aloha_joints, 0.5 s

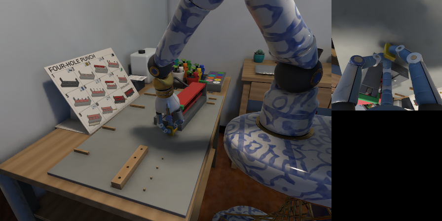R joints -49 37 -45 122 20 37 -1, 426 13 53, -4 -25 -97, 99 -12 -1, 7, tips 0 -11 144, 23 1 149, 0 1 142. Torso joints 520. Base. Camera 211 643 453, 31 -84 -45, -94 -34 -3
[-0.847, 0.648, -0.785, 2.128, 0.342, 0.638, -0.011, 0.05, 0.000, -0.011, 0.144, 0.023, 0.001, 0.149, 0.000, 0.001, 0.142, 0.520, 0.000, 0.000, 0.000]

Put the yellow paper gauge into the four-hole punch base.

[-0.841, 0.656, -0.794, 2.135, 0.330, 0.634, -0.014, 0.00, 0.000, -0.001, 0.139, -0.012, -0.008, 0.131, 0.010, -0.006, 0.133, 0.520, 0.000, 0.000, 0.001]
